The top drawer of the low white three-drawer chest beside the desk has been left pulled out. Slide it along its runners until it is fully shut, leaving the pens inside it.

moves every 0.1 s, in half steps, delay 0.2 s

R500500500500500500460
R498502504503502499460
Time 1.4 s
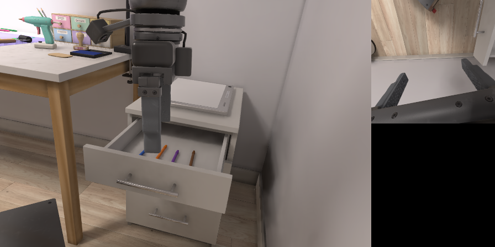C524 R490543335507599493507507600110e433403317

R498508508507508499460
R498516514512514499500
R495522520515520496500
R493528528520524496460
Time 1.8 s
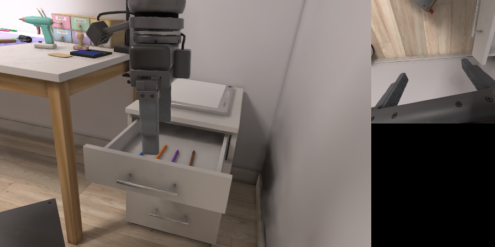C524 R490544336507600496511503599109e433403316

R494532530523528498460
R492534530523530498460
R491534531522530500460
R491536533523532502460
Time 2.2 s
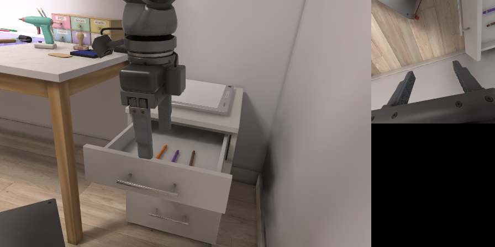C524 R489551342510599509529488595073e436407312

R492536534523532502460
R491534533521532503460
R491534533520532505460
R491536531520532505467
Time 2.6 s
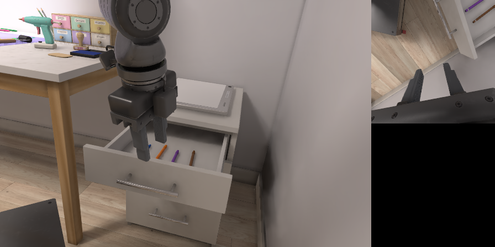C524 R487558349512597523550474583037e441413308

R491536531517534506500
R489536532517534506500
R489536532517534506500
R490538531516534508500
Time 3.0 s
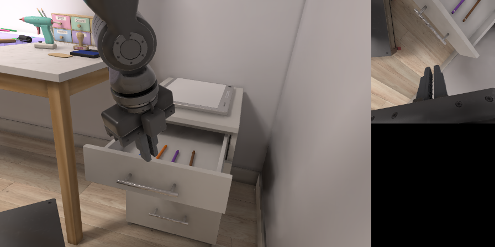C524 R485566356515593533570466563001e447419306

R491538531516534508500
R491536533516534508500
R491536533514534509500
R490538531514534509500
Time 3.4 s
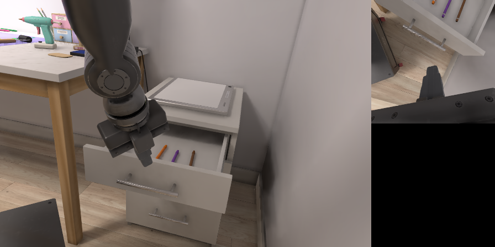C524 R483574363519590540585464539000e454428305

R490538531514534509500
R490538531511536510500
R490538531511536510500e533552505
R491538529509534509500e529554500
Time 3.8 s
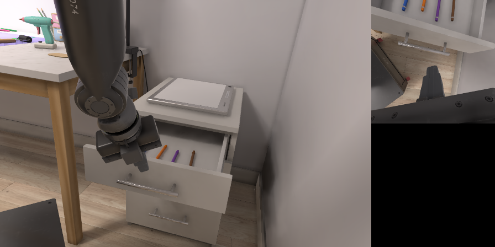C524 R481582369524587544594468512000e461438305

R490534526507530508500
R490528524505526507500
R493524519505522507500
R496518513504518506500
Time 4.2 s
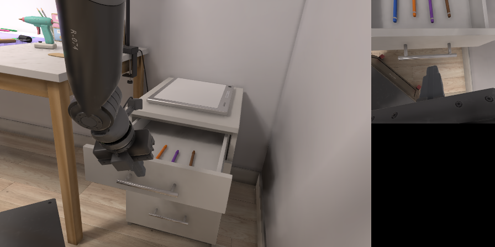C524 R479590376529586543596474487000e468449306

R496512509503512504500
R497506505501506503500
hold
R500500500500500500500
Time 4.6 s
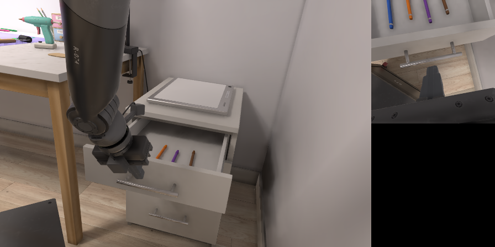C524 R478594378530586542595478476000e471455307

hold
hold
R503502508
R506506520
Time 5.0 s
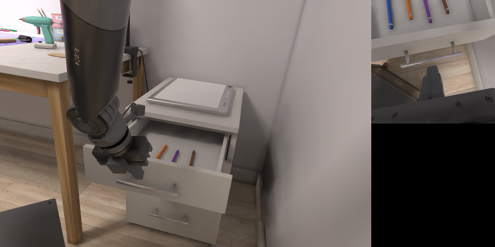C524 R478594378530586541594479475000e471455307

R509514537
R513524551
R515522552499500502500
R511514545501500503500
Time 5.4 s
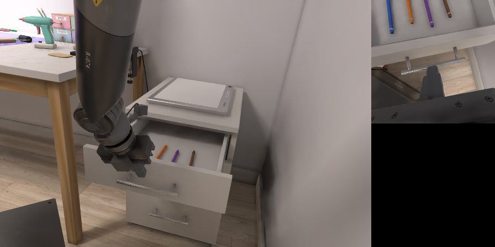C524 R480596384530586542595479475000e474457311

R511504541e515508534
R512500544e514504536
R516500559502500501500e516502550
R520500569e516504559
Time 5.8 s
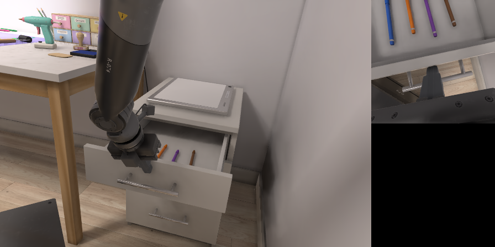C524 R482599393529586542595480475000e479461321

R522500579504500502500e517504566
R523498586e515504570
R525498590504498502500
R525498592
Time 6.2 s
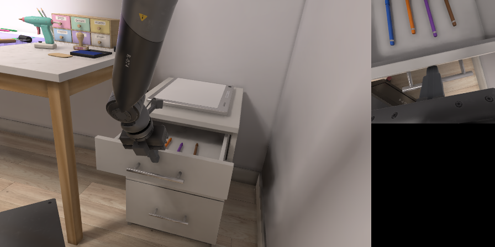C524 R486599408528586543595482475000e483461333

R524498589504500502500
R523498586
R522498579504500500500
R520498574e502510547
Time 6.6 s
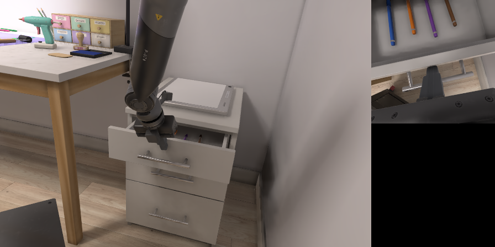C524 R491599427526586544595484475000e485462350

R517498566e499510544
R517498561502498501500e499506544
R515498552504498502500e497504539
R512498544
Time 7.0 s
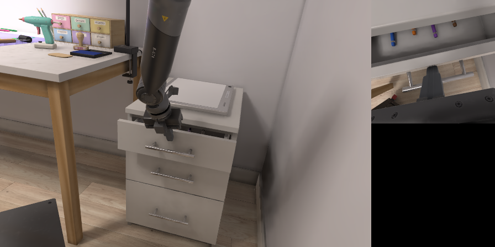C524 R495599442526585546595485475000e485463362

R510498534503500499500
R507500528
R506500520
R506500520
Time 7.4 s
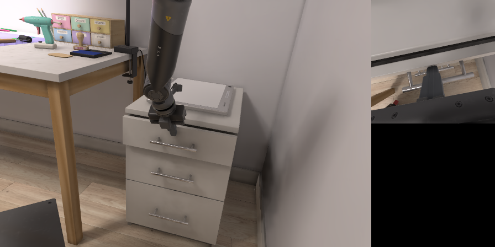C524 R497599451525584547596486475000e484464370

R505500518
R504500515502500501500
R503500508
hold
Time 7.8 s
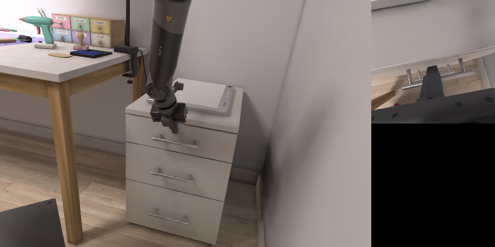C524 R498599455525584548596486475000e484464374

hold
R499498497500500500540
R496492489500500500540
R493484477498500499540
R490474460498500499540
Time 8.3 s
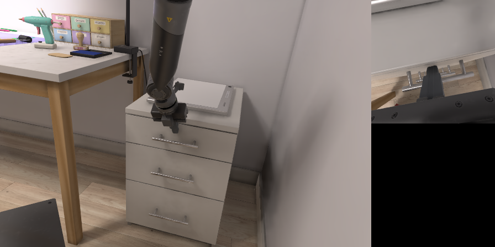C524 R499599455525584548596486475000e484465374

R488466447498502499540
R484460437498502499540
R483454434498500499540e489450444
R483452434497500501540e485448444
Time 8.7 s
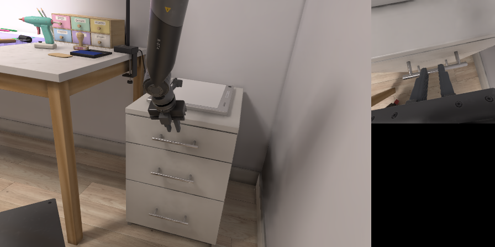C524 R497594448526584547596485474026e483459368

R484450437496500500540e480444448
R485448439496500498540e476440453
R486446442498500499540
R487446449497500501539
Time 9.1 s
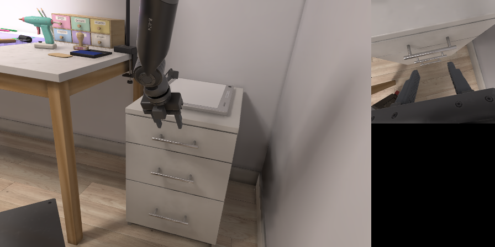C524 R493584434526585545595484475062e480447356

R489450459
R493462472498500499500
R495474482
R497486492
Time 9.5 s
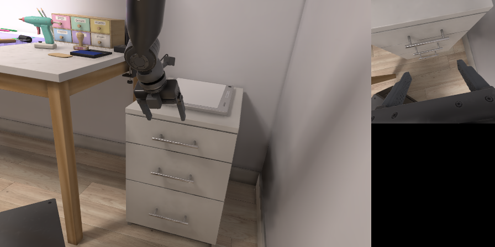C524 R490572423527586544595483475098e474434348

R499494497
hold
hold
hold
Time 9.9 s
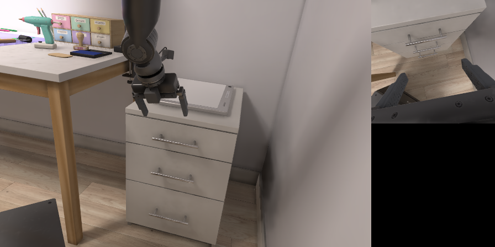C524 R489569420527586543595483475110e471430347

hold
hold
hold
hold
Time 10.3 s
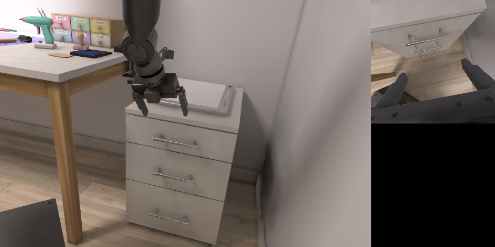C524 R489569420527586543595483475110e471430347

hold
hold
hold
hold
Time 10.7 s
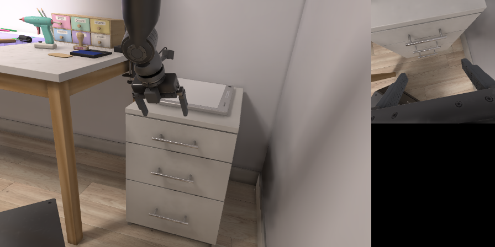C524 R489569420527586543595483475110e471430347

done
